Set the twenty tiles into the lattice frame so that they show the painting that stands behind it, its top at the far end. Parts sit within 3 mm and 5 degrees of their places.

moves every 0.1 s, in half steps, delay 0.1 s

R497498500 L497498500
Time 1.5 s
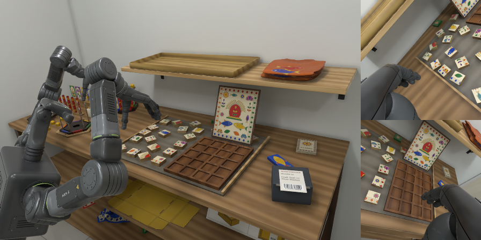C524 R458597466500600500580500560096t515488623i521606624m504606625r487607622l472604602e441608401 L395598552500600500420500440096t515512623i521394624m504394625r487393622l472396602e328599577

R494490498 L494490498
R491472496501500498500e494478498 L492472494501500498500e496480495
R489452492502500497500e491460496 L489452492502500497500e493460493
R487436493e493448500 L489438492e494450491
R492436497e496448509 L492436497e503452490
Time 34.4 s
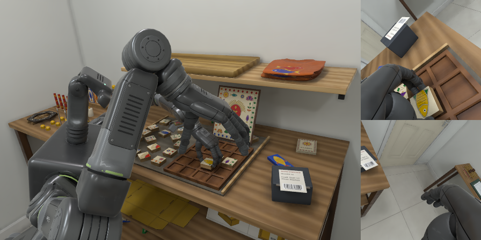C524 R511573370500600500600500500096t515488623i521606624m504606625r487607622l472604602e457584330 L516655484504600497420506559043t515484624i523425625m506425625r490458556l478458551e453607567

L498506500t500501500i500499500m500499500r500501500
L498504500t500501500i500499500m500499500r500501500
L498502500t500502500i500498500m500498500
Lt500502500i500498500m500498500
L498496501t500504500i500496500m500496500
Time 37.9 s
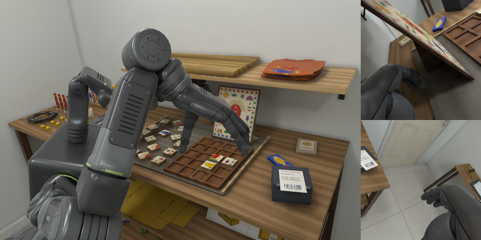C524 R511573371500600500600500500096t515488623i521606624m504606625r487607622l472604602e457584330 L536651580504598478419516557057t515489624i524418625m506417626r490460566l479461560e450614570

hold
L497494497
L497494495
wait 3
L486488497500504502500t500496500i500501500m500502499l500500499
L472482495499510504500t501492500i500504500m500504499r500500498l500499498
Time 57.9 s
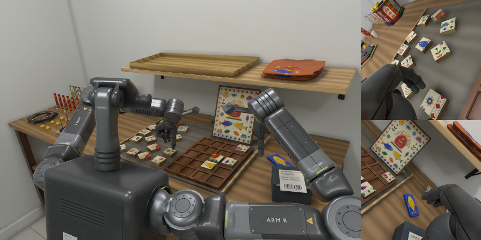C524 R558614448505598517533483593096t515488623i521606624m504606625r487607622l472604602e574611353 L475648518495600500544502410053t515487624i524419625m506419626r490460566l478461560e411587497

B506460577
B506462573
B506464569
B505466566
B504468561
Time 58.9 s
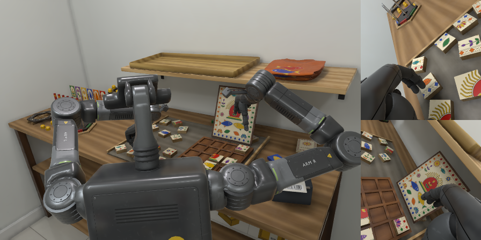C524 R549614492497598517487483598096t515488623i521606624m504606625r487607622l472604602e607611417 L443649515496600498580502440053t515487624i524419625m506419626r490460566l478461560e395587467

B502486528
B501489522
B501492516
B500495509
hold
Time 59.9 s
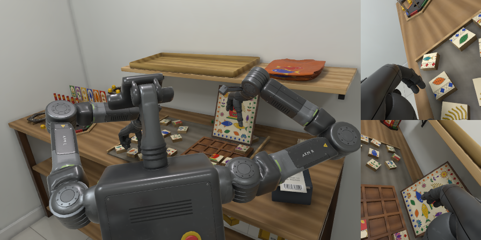C524 R545614499496598517478483596096t515488623i521606624m504606625r487607622l472604602e610611432 L437649513496600498585502448053t515487624i524419625m506419626r490460566l478461560e394587459

E476500
E446500
E416500
E401500
E407500
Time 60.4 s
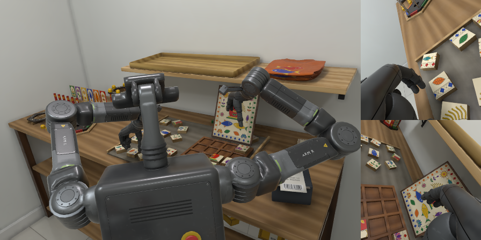C524 R545614499496598517478483596096t515488623i521606624m504606625r487607622l472604602e610611432 L437649513496600498585502448053t515487624i524419625m506419626r490460566l478461560e394587459

E433500
hold
hold
hold
hold
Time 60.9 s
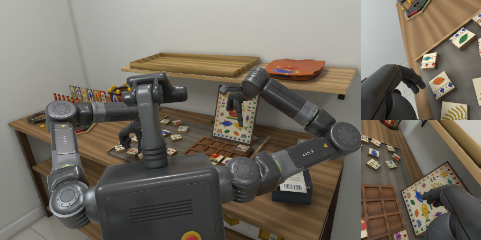C524 R545614499496598517478483596096t515488623i521606624m504606625r487607622l472604602e610611432 L437649513496600498585502448053t515487624i524419625m506419626r490460566l478461560e394587459

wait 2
L515498492
L534498483502502498500
L567498473502506498500
L588498464501508496500
L601502460503508495500e565498517
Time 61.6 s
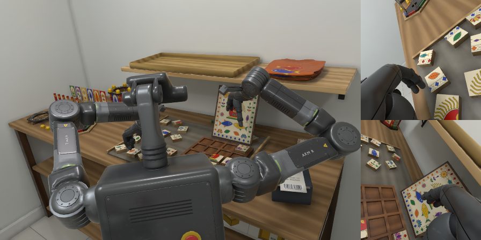C524 R545614499496598517478483596096t515488623i521606624m504606625r487607622l472604602e610611432 L444649511497600498584502446054t515487624i524419625m506419626r490460566l478461560e398587461

L596508461503506495500e565500515
L567520471501504496500e548508514
L534528483e528512510
L509520493
L502506498
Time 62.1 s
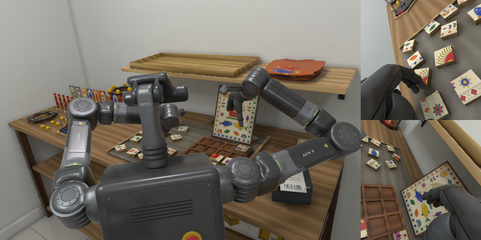C524 R545614499496598517478483596096t515488623i521606624m504606625r487607622l472604602e610611432 L464652503500600500582500442054t515487624i524419625m506419626r490460566l478461560e411588464

hold
hold
hold
L498510498500502500500
L496522499500504500500
L496526499
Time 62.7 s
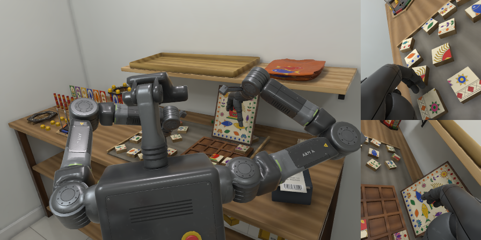C524 R545614499496598517478483596096t515488623i521606624m504606625r487607622l472604602e610611432 L464654503500600500582500442054t515487624i524419625m506419626r490460566l478461560e411588465

L498520498t500497500i500503500m500503500
L500514498t500495500i500505500m500505500
L500508498i500505500m500505500
Lt500496500i500505500m500506500
Lt500501500i500501500m500501500
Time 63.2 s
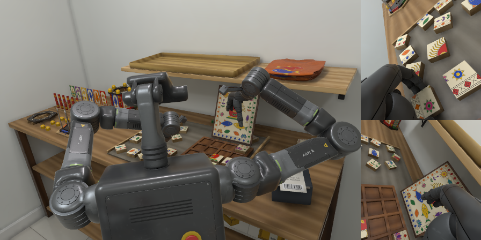C524 R545614499496598517478483596096t515488623i521606624m504606625r487607622l472604602e610611432 L464659503500600500581500441046t515484624i524422626m506423626r490460566l478461560e411591466

Lt501496499i500502499m500502499l501500499
L498496498t501491499i499503500m500504499r500499498l501500498
L500480498t501487498i499505499m500505498r500500497l501500497
L502462498502504500500r500500497
L516446502502522500500i500507499m500507498r500500497l501500497
L533442508500544500500r500500497
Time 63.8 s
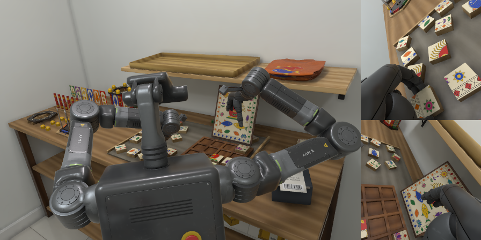C524 R545614499496598517478483596096t515488623i521606624m504606625r487607622l472604602e610611432 L464656503500600500580500440044t515483624i523424625m506424625r490460563l479461557e411590465

L555460515500568502500r500500497l501500498e503480492
L567482517502584502500r500500497l500500498e495494497
L573496518502592500500e494508503
L573498518502594500500m499506499r500499497l500499498e487520508
L575498518502596498500e487524508
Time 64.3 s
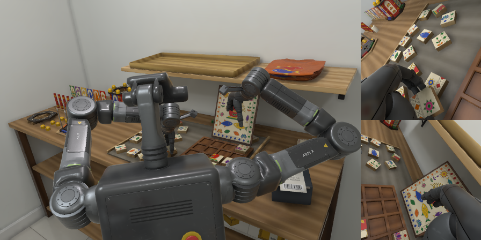C524 R545614499496598517478483596096t515488623i521606624m504606625r487607622l472604602e610611432 L478649507499600501534501406044t515483624i524424625m507424625r491460559l479461554e410587464

L575500518502594498500
L571500516502590498500r499499499l500499499
L565504517502584498500
L548512512502562498500
L531518508502540498500r500499499l500499499
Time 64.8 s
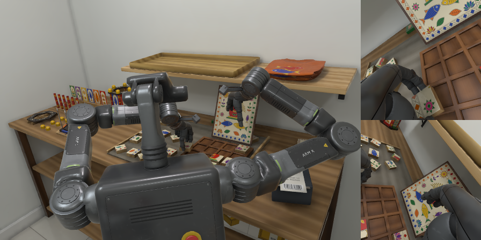C524 R545614499496598517478483596096t515488623i521606624m504606625r487607622l472604602e610611432 L496649512500600501458501409044t515483624i524424625m506424625r490459557l479459552e409595467

L514514500500518498500
L504504499500506498500
hold
L498498498
hold
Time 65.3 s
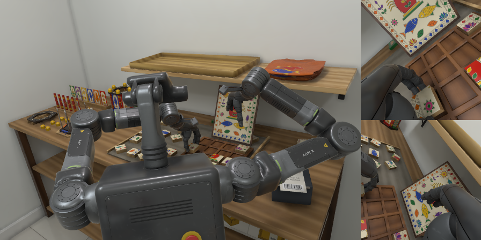C524 R545614499496598517478482596096t515488623i521606624m504606625r487607622l472604602e610611432 L500652513501600502442502419044t515483624i524424625m506424625r490458556l478458551e410599468

hold
L496506503500502500500
L495514505t499488499r500499500e502504502
L497518505500502500500
L498514500
L500512498
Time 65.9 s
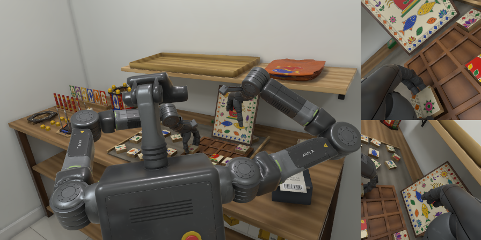C524 R545614499496598517478483596096t515488623i521606624m504606625r487607622l472604602e610611432 L500654514501600502441502419044t514483624i524425625m506424625r490458556l478458551e409600468

L498510498
L498506498t502488498i499505499m500506499
L498502498t501491498i499504499m500504499
L498502498t500497500i500501500m500501500
L498502498t499501500i501500500m500499500
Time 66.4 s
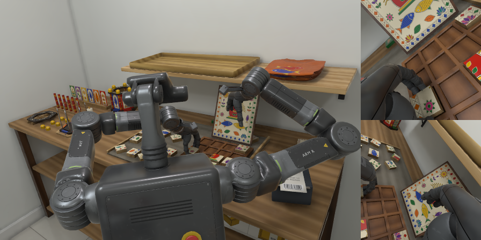C524 R545614499496598517478482596096t515488623i521606624m504606625r487607622l472604602e610611432 L500657514501600502441502419044t515483624i524424625m506424625r490457556l478458551e409602469

Lt499502500i500499500m500499500
Lt499502500i500498500m500498500
Lt499503500i500498500m500498500
L500494498t500504500i500496500m500496500
L500478498i500497500
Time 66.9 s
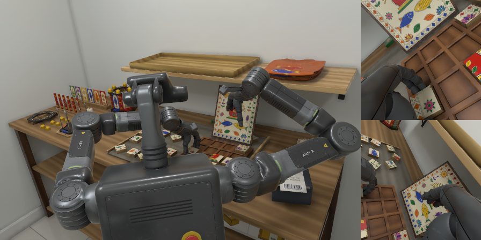C524 R545614499496598517478483596096t515488623i521606624m504606625r487607622l472604602e610611432 L500657514501600502441502419049t514486624i524422625m506422625r490457556l478458551e409602469

L493458495r500501502l500501501
L462442487502496500500t501500500r500503503l501503503
L428440474502490498500r500502506l500502505e434464475
L396444466504484497500r500501504e406460460
L379454460504482497500r500500503l500500502e394472452
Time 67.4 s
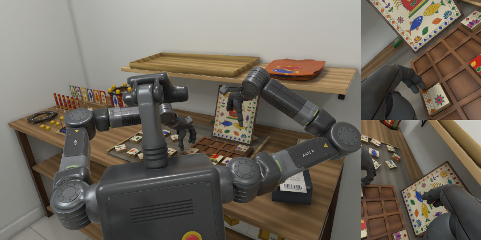C524 R545614499496598517478483596096t515488623i521606624m504606625r487607622l472604602e610611432 L493648512502600503443503418055t514488624i524419625m506419625r490460559l479461554e402597466

L373460457504482497500r500500502l500499503e391478442
L373462455504482497500r500500502
L373460455504480497500r500500502
L373458457504480499500r500500502l501500501
L373460457502482500500r500500502e409500412
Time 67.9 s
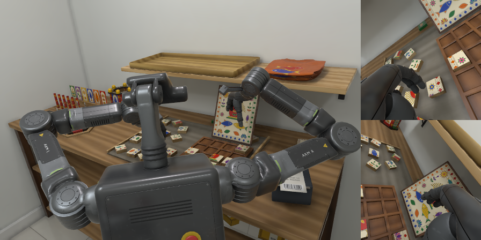C524 R545614499496598517478483596096t515488623i521606624m504606625r487607622l472604602e610612432 L462637502504600507458508410054t515488624i524419625m506419625r490460564l478460558e375592450

L373460457502482500500e414506405
L373460457504480499500l500501501e417516398
L373462457504480499500e427522395
L371460457504482499500
L373460457504482499500
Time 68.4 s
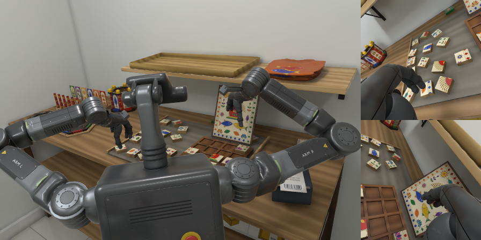C524 R545614499496598517478483596096t515488623i521606624m504606625r487607622l472604602e610612432 L431628492503599512473512404054t515488624i524419625m506419625r490460566l479461559e353595426

L373460457504480499500
L375460457504480499500
L381462460504482499500
L390464463502484500500
L415472469502488502500
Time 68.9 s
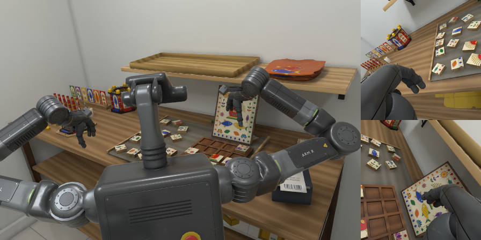C524 R545614499496598517478483596096t515488623i521606624m504606625r487607622l472604602e610611432 L400618482502599516489516402054t515488624i524419625m506419625r490460566l479461559e342605400

L445482479502492502500
L472490490
hold
hold
L502498498500498500500
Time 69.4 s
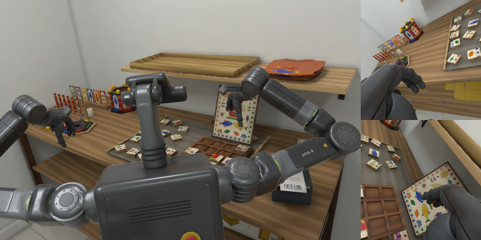C524 R545614499496598517478483596096t515488623i521606624m504606625r487607622l472604602e610611432 L386614477501598518495518402054t515488624i524419625m506419625r490460566l479461559e341610392

hold
hold
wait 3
L502498500
hold
hold
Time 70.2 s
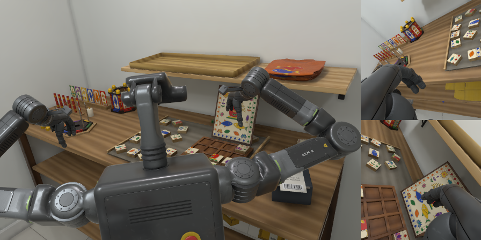C524 R545614499496598517478483596096t515488623i521606624m504606625r487607622l472604602e610611432 L386614477501598518496518402054t515488624i524419625m506419625r490460566l479461559e341610392

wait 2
Rr500499500
Ri501500500m501500500r500480501l501492504
Ri502500500m502500500r501448487l503463506
Rr502437457l507439486
Ri502500500r502457447l506446460
Rr502485460l505473455
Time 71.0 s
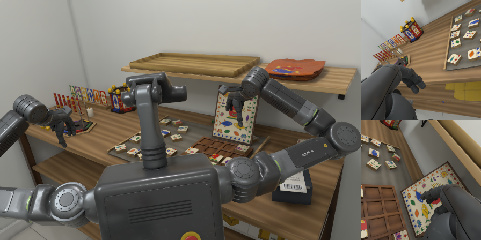C524 R545614499496598517478483596096t515488623i523605624m506606625r488555608l474566608e610611432 L386614478501598518496518402054t515488624i524419625m506419625r490460566l479461559e341610393

Rr501499486l501496473
Rr500500498l500500491
R500500498t500502501i500494501m500497500r500500497l500500495
R500516498t500508501i500489501m500492500
R506536499502498498500t500511501i500486501m500488500
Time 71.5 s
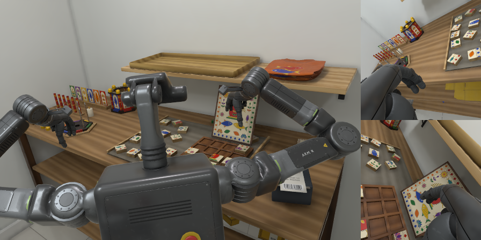C524 R545614499496598517478483596096t515488623i524604625m506606625r490540569l479539562e610611432 L387614478501598518496518402054t515488624i524419625m506419625r490460566l479461559e341610393

R539548503505488493500t500512501i500488500m500488500
R574550510510474486500t500512500i500489500m500488500
R603554514515464480500t500512500i500496500m500488500
R611558517517460479500t500505500i500496500m500495500
R612564523518460481500t500505500m500495500
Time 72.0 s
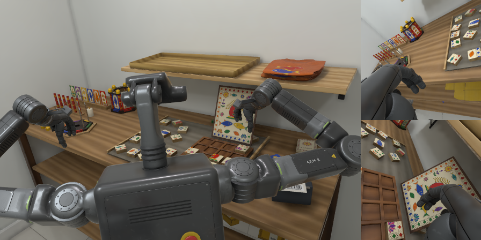C524 R557625501501597523462479590065t515506624i524585626m506587625r490540566l479539560e614618417 L387614477501598518496518402054t515488624i524419625m506419625r490460566l479461559e341610393

R604568534516462488500t500504500i500497500m500499500e504522443 L500498498
R591566560508464497500t500501500m501498500
R578556586499466506500t500501500m500498500
R567546602493466505500m500499500
R561538603492466499500
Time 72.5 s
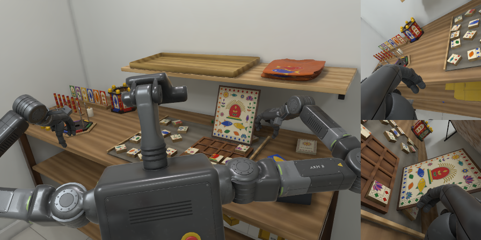C524 R582641514498595531435475572058t515510625i524583626m506583625r490540566l479539560e615621410 L387614477501598518496518402054t515488624i524419625m506419625r490460566l479461559e341610393

R546526601493464493500
R528516599497464490500
R510508587499468492500
R498504571499474494500
R493506551501480496500
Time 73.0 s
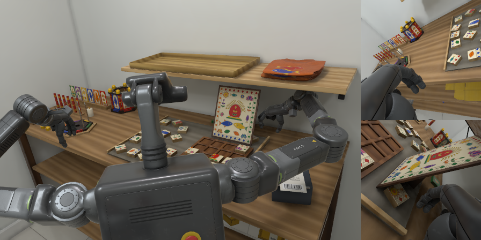C524 R591649539492597524416481550057t515511624i524583626m506583625r490540566l479539560e605617443 L387614478501598518496518402054t515488624i524419625m506419625r490460566l479461559e341610393

R493512539501486496500
R497512523502492498500
R497504510500496498500
hold
hold
